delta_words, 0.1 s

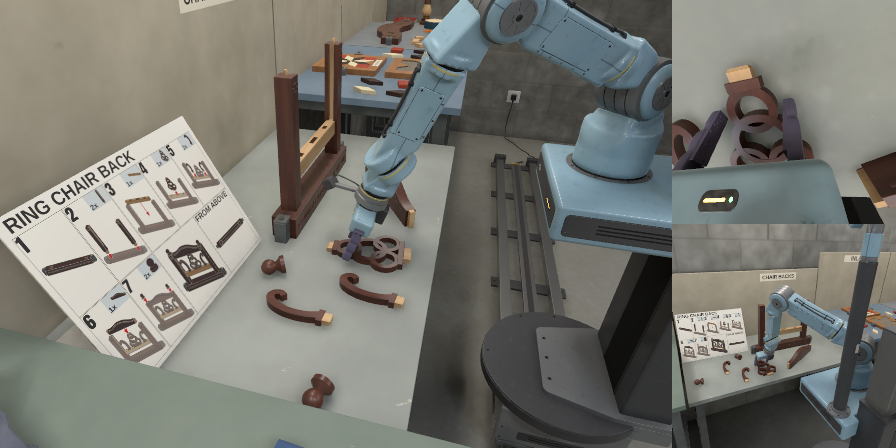R 44 553 842, -34 94 6, 18 1 98, 69. Base. Camera 573, 1 53 85, 100 -1 0

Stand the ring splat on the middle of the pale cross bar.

R left 2 down 3 near 6 tipaway 0
